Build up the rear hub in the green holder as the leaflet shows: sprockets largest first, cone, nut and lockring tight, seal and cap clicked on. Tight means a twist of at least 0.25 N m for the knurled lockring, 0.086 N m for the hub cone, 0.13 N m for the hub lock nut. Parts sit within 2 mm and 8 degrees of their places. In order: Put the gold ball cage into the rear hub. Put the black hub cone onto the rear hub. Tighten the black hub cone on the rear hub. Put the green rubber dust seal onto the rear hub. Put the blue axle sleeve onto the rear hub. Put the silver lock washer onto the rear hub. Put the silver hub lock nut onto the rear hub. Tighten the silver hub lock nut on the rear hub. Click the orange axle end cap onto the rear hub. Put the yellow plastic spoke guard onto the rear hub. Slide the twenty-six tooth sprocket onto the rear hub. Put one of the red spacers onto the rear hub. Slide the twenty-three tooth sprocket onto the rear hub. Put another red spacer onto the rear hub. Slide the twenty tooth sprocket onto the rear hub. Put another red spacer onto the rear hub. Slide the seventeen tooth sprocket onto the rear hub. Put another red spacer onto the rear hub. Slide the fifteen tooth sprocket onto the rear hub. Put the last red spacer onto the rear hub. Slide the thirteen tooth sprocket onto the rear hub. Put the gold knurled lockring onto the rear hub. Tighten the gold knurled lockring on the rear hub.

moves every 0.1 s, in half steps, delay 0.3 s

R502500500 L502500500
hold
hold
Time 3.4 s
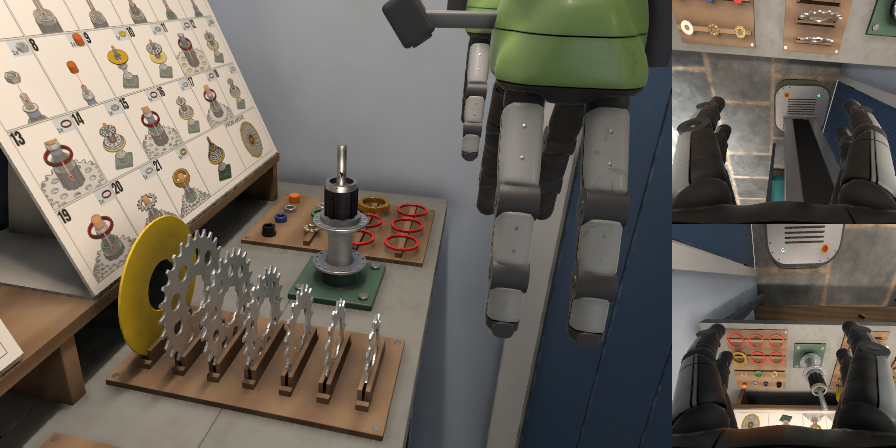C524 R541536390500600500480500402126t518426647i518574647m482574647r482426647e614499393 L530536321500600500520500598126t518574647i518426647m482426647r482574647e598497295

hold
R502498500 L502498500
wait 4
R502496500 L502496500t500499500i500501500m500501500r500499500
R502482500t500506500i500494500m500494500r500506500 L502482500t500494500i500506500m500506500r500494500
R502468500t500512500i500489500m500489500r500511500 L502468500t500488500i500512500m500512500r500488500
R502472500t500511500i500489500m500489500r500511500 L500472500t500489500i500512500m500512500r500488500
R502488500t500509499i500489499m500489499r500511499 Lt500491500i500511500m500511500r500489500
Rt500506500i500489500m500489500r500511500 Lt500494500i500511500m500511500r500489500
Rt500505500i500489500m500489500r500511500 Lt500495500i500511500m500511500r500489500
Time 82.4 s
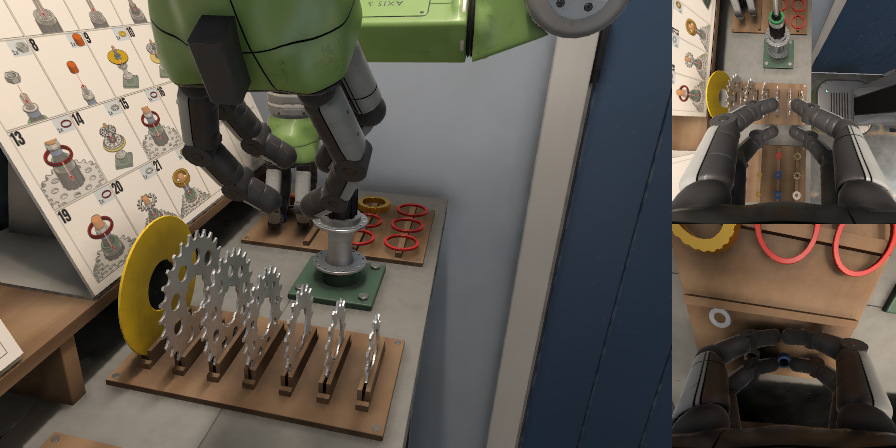C524 R488577419500600500493500400000t518491628i518505627m482513630r482486630e562501399 L495529330513585551597500476012t518514647i518486646m482486646r482514646e564485291

R504458497t500497502i500504502m500498499r500502499
R505434495
R511412483t500498501i500503501m500497498r500504498
R518404470t500502499i500498499m500494497r500507497
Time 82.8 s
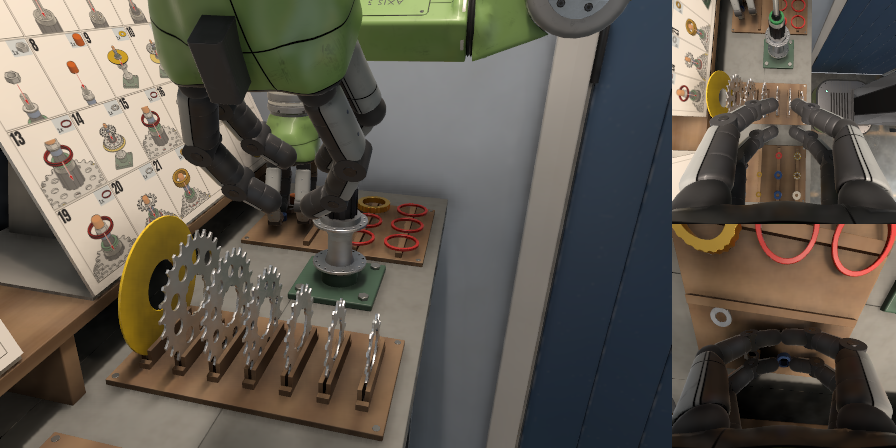C524 R488575419500600500493500400000t518491628i518505627m482513630r482486630e562501399 L495529330513585551597500476012t518514647i518486646m482486646r482514646e564485291

R527406452t500503498i500496497m500493496r500508496
R532414440i500496498
R535418433
R537420431
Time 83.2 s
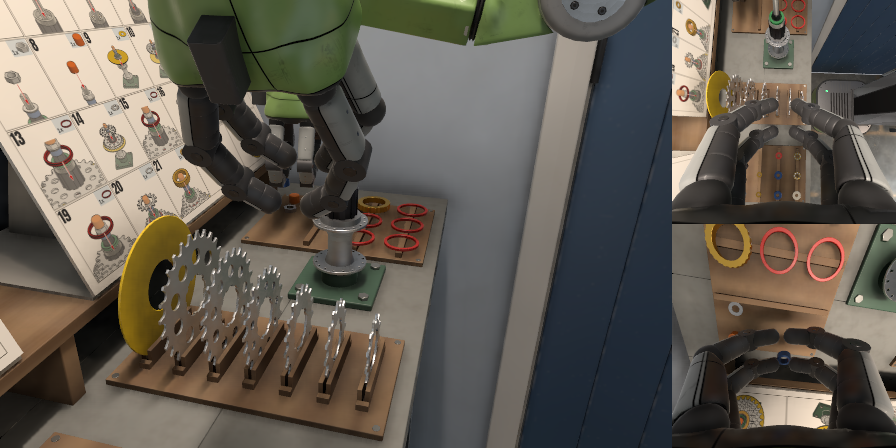C524 R490558415499600500493500400001t518489629i518507628m482513630r482486630e566502396 L496529330513585551597500476012t518514647i518486646m482486646r482514646e564485291

R536426429
R540438426
R542464420
R546492415
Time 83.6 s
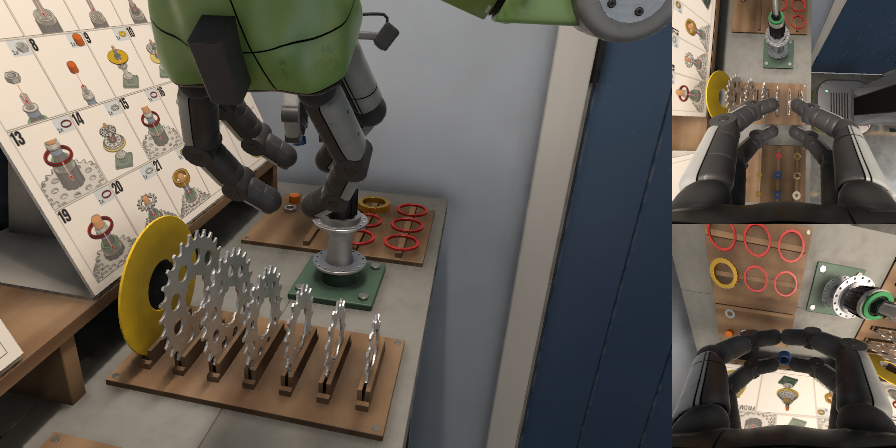C524 R497541402498600500493500400000t518491628i518505627m482513630r482487630e572500390 L495529330513585551597500476012t518514647i518486646m482486646r482514646e564485291

R541510424
R532514440
R520510467500500498500
hold
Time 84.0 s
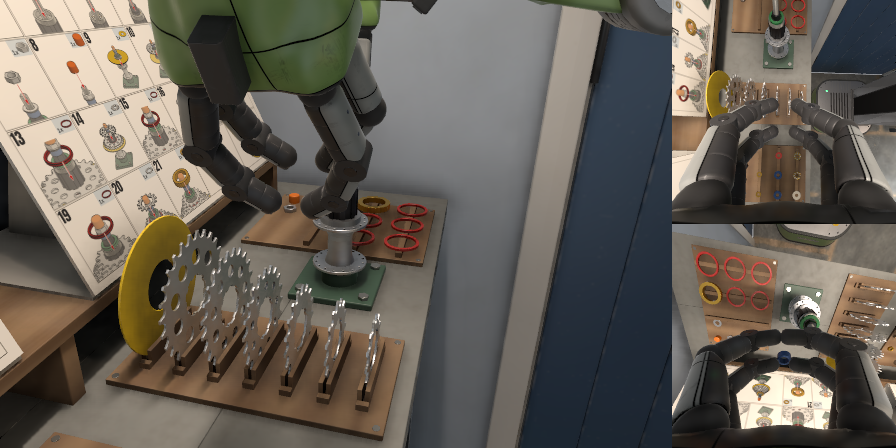C524 R505535386499600500493500400000t518491628i518505627m482513630r482487630e579500384 L496529330513585551597500476012t518514647i518486646m482486646r482514646e564485291

R502500500
hold
hold
hold
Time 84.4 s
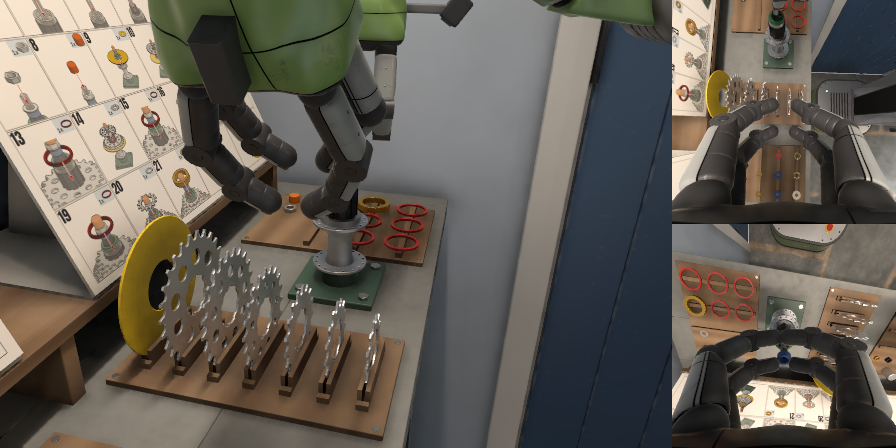C524 R508537380500600500493500400000t518491628i518505627m482513630r482486630e580502383 L495529330513585551597500476012t518514647i518486646m482486646r482514646e564485291

R502498500
R500498500
R500502500
R500504502e500496500
R502506502
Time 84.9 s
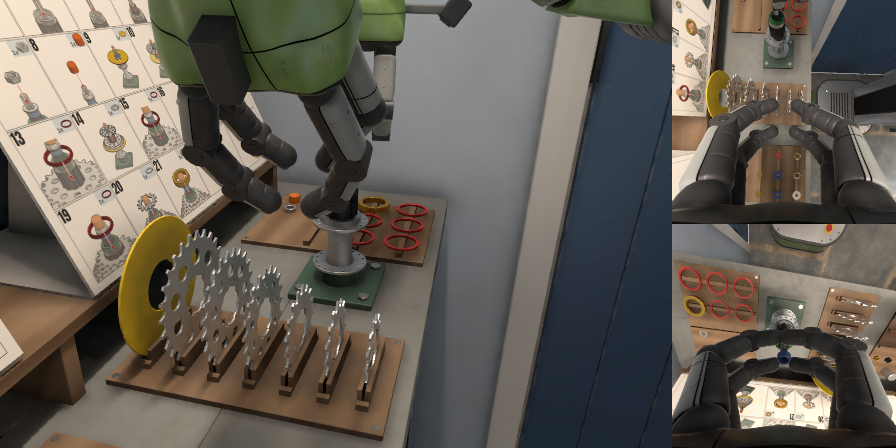C524 R508537380500600500493500400000t518491628i518505627m482513630r482486630e580501383 L496529330513585551597500476012t518514647i518486646m482486646r482514646e564485291

R504508499
R504514499
R502518500
R502522500
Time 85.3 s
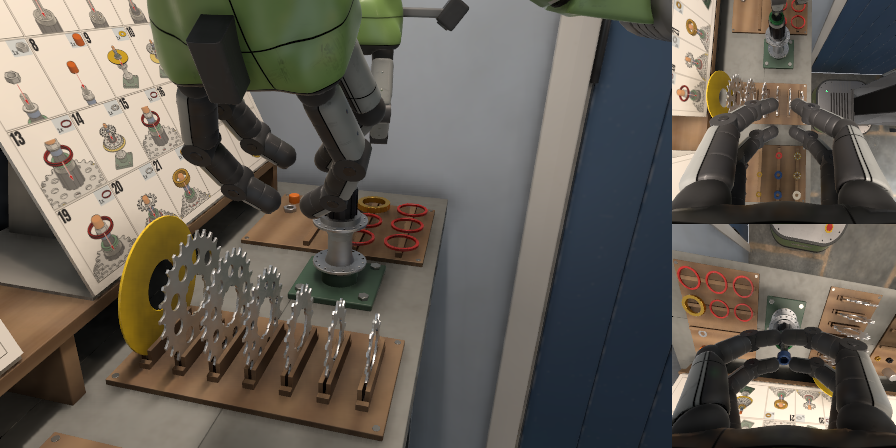C524 R508539380500600500493500400000t518491628i518505627m482513630r482486630e581501383 L495529330513585551597500476012t518514647i518486646m482486646r482514646e564485291

R502522500
R502516500
R502510502r500507496
R504502501t500498501i500503501m500496498r500504498
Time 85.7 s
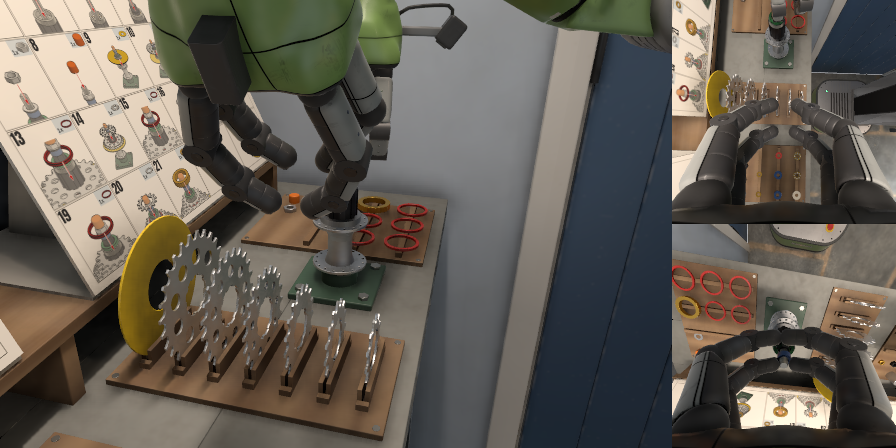C524 R507543380500600500493500400000t518491628i518505627m482513630r482486630e581504383 L495529330513585551597500476012t518514647i518486646m482486646r482514646e564485291

R504498501t500493502i500510503m500502500r500498500
Rt500490503i500515504m500507501r500494501
Ri500513503m500508501r500493501
R502498500m500506501
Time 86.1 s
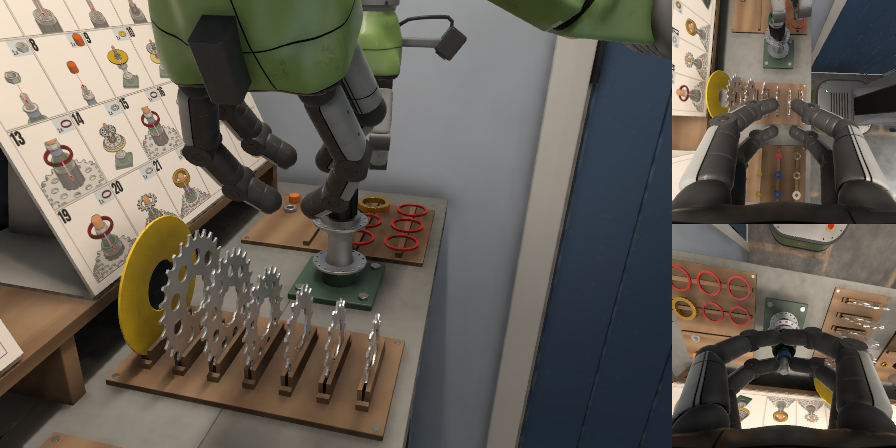C524 R508544380500600500493500400003t518489629i518507628m482513630r482486630e581505383 L495529330513585551597500476012t518514647i518486646m482486646r482514646e564485291

hold
Rr500499500
hold
R502494502
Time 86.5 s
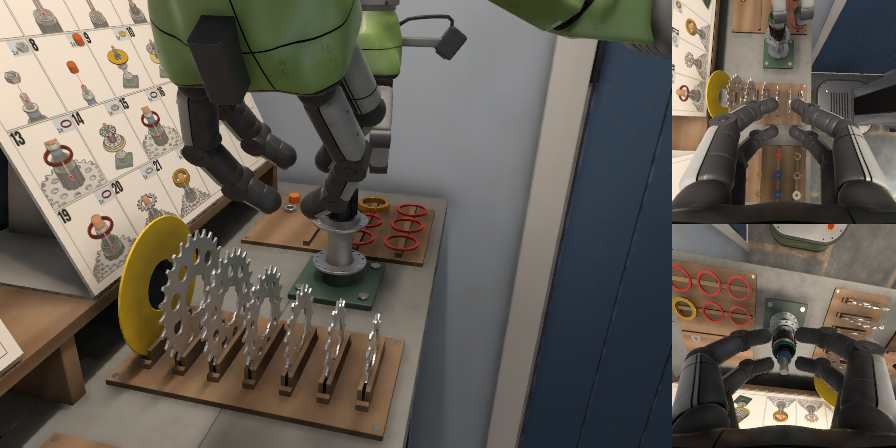C524 R508544380500600500493500400024t518480631i518520631m482520631r482480631e581505383 L496529330513585551597500476012t518514647i518486646m482486646r482514646e564485291

R501470504
R498448511
R489448533500502500500
R482464559500506500500t501497500i500502500m500502500r500498500
R475484585500508500500t501496500i500503500m500503500r500497500
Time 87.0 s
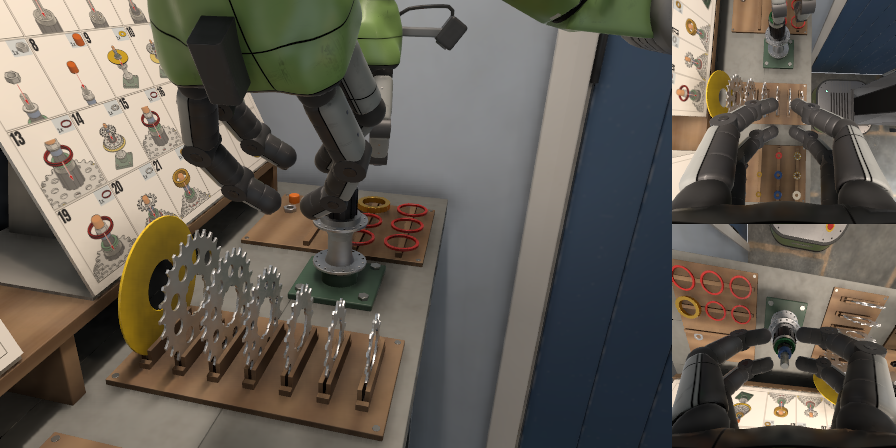C524 R507539380500600500493500400024t518480631i518520631m482520631r482480631e580502383 L495529330513585551597500476012t518514647i518486646m482486646r482514646e564485291

R476504599500510500500i500503500
R483526606500510500500
R495542603500508500500
R503550602502508500500
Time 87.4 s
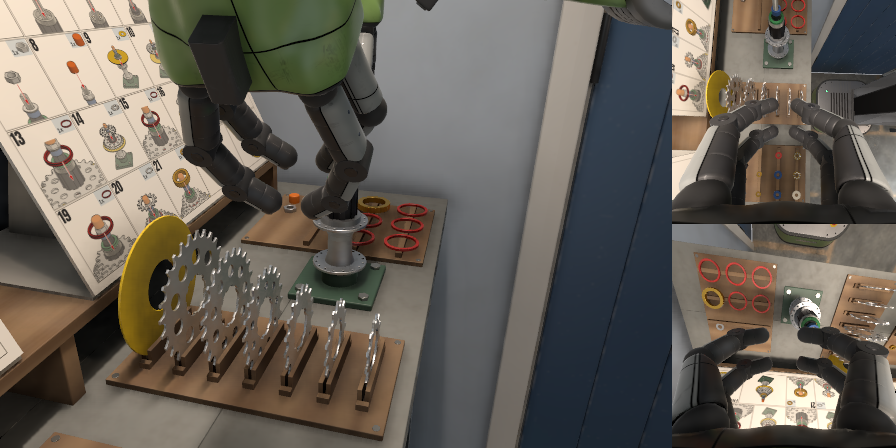C524 R502536398500600499487500401030t519477631i518523631m482523631r482477631e575498388 L495529330513585551597500476012t518514647i518486646m482486646r482514646e564485291

R504554597502508502500
R505562593502508502500
R503572585500508502500
R502586567500506502500
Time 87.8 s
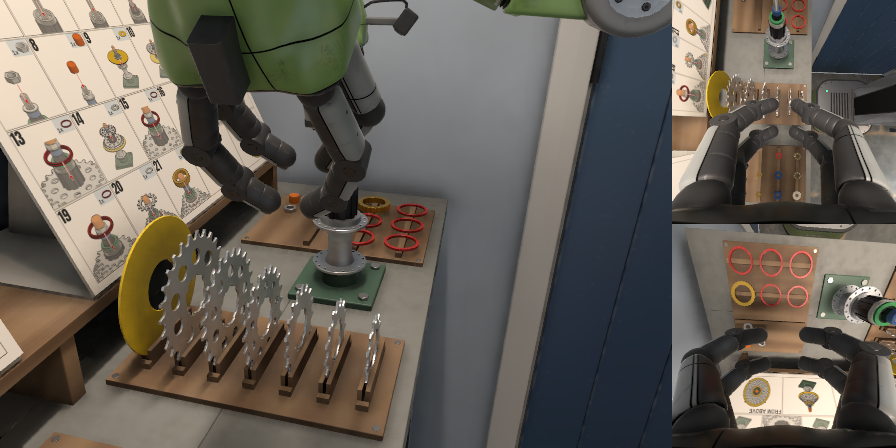C524 R502546419501600499481500402031t519476631i518523631m482523631r482477631e573501396 L496529330512585551597500476012t518514647i518486646m482486646r482514646e564485291

R500594547502506502500
R502588528
R501570514503504504500
R503540504
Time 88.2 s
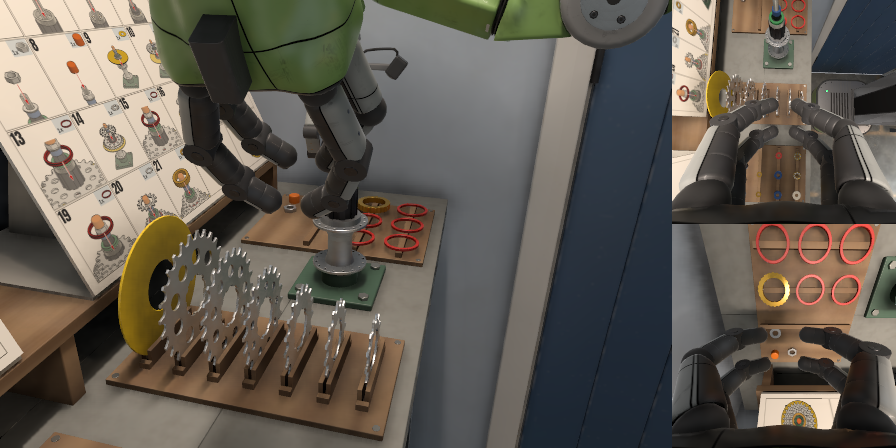C524 R502562431501600499478499403031t519476631i518523631m482523631r482477631e572505402 L495529330512585551597500476012t518514647i518486646m482486646r482514646e564485291

R502514498
R502500498500500502500
hold
R502500498e498512500
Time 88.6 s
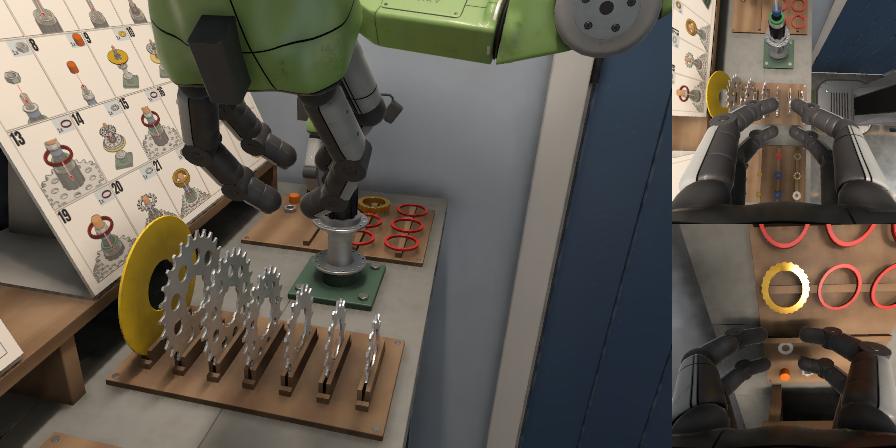C524 R502571433500600500476500403031t519476631i518523631m482523631r482477631e573506403 L496529330513585551597500476012t518514647i518486646m482486646r482514646e564485291

R502508498
R503518495
R502520498
R504524497t500505500i500497500m500497500r500503500
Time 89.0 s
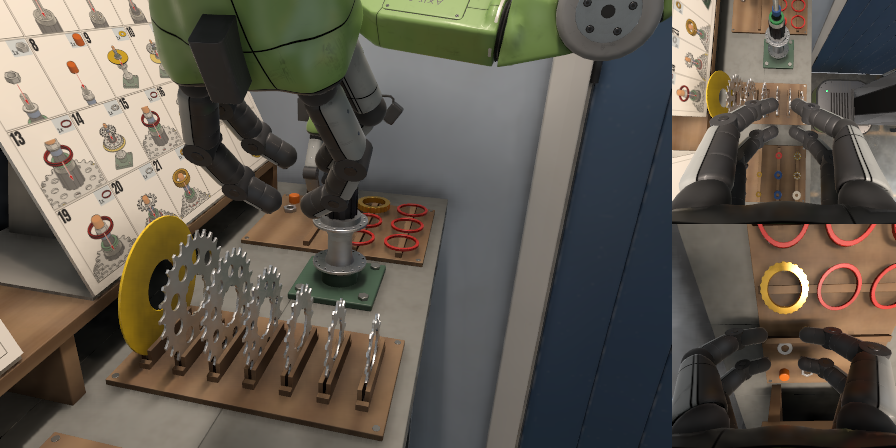C524 R502572433500600500476500403031t519476631i518523631m482523631r482477631e573508403 L496529330513585551597500476012t518514647i518486646m482486646r482514646e564486291

R504518499t500511500i500491500m500491500r500509500
R504510499t500504499i500496499m500496499r500504499
R502504500t500502498i500496498m500496498r500504498
Rt500498500i500498500m500498500r500502500
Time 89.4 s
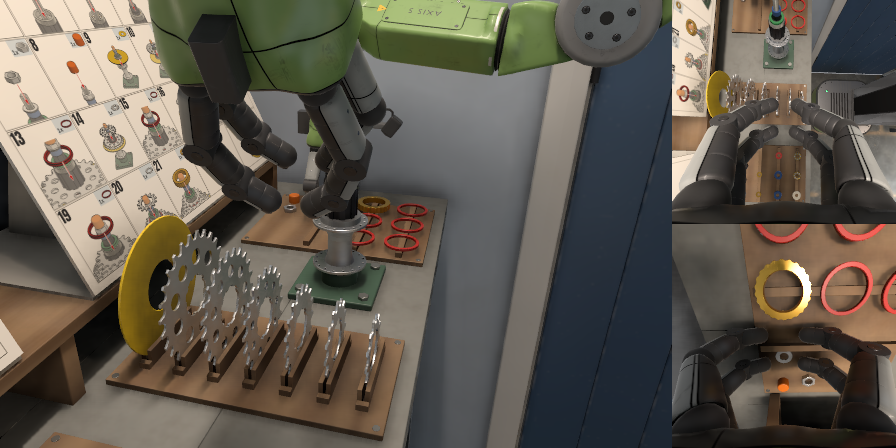C524 R502577433500600500476500403024t519481631i518521631m482521631r482480631e573509403 L495529330513585551597500476012t518514647i518486646m482486646r482514646e564486291

Rt500502500i500496500m500496500r500504500
Ri500496501m500496501r500504501
Rt500504500i500495500m500495500r500505500
Rt500504500m500501500r500500499
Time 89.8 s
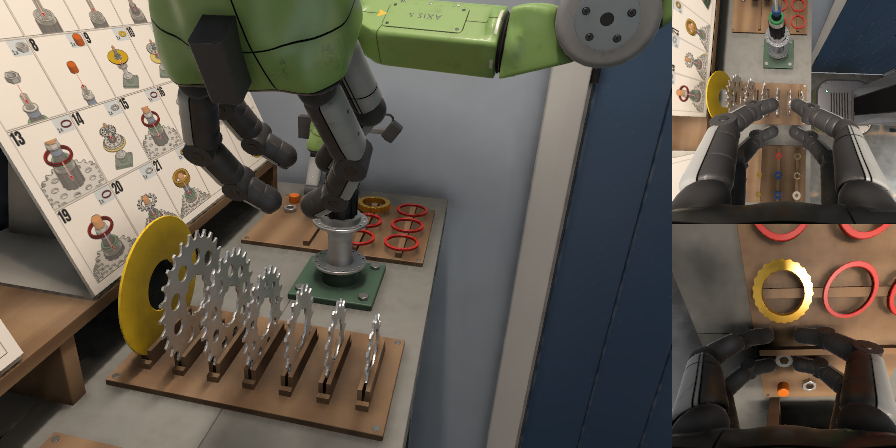C524 R502577433500600500476500403017t519483630i518516630m482516630r482484630e573509403 L495529330513585551597500476012t518514647i518486646m482486646r482514646e564486291

Rm500500499r500500499
Rt499499499i500499499m500496498r500504498
Rt499500498i500496497m500493497r500507497
Rt500502498i500493496m500490496r500510496
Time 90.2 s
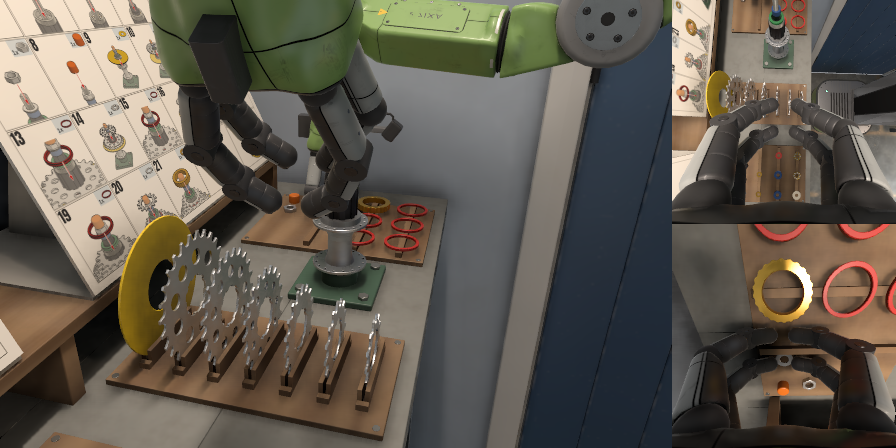C524 R502577433500600500476500403008t519487631i518512630m482516631r482484631e573509403 L496529330513585551597500476012t518514647i518486646m482486646r482514646e564486291

hold
hold
R502494500m500490495r500510495
R502486500
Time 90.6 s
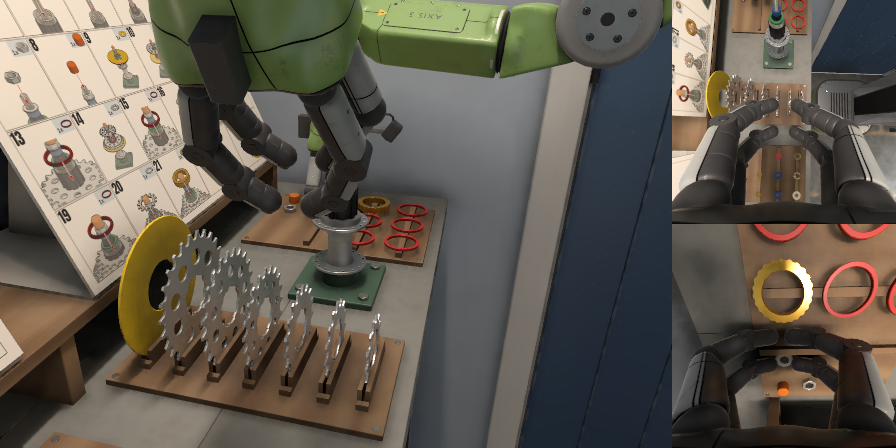C524 R502577433500600500476500403001t519489628i518506627m482515631r482484631e573509403 L496529330513585551597500476012t518514647i518486646m482486646r482514646e564486291

R502462498
R503438493
R502416481
R505410466
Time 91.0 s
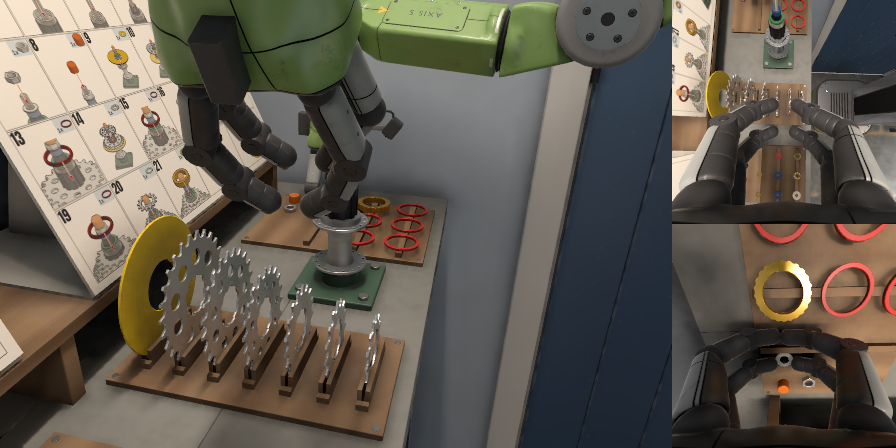C524 R502574433500600500476500403000t519489628i518505626m482515631r482485631e573509402 L495529330513585551597500476012t518514647i518486646m482486646r482514646e564486291

R507414445
R510424430
R510432420
R510434418
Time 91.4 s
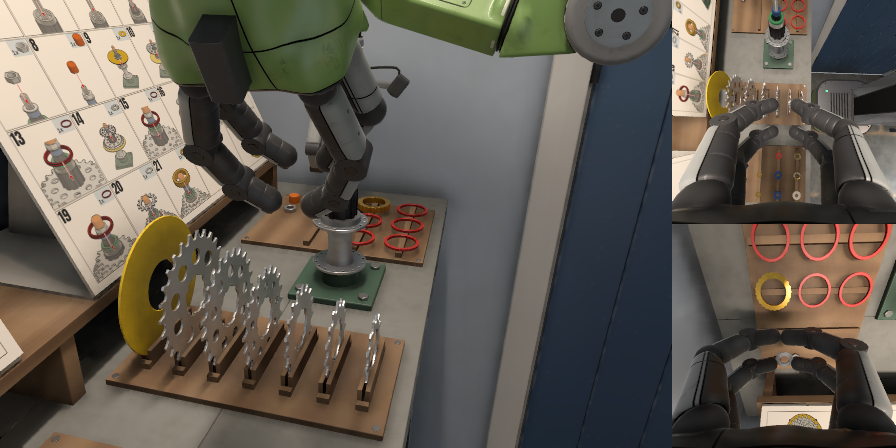C524 R503556425499600500476500403000t519489628i518505626m482515631r482485631e575507400 L496529330513585551597500476012t518514647i518486646m482486646r482514646e564486291

R509436416
R511436416
R510444412
R512454410
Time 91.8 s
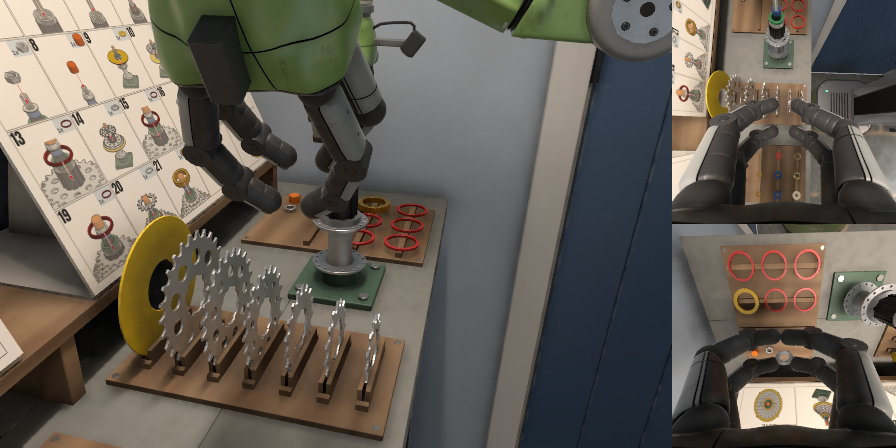C524 R504544410499600501476500403000t519489628i518505626m482515631r482485631e576505393 L495529330513585551597500476012t518514647i518486646m482486646r482514646e564486291

R513476405
R513498405
R511512418
R509514437
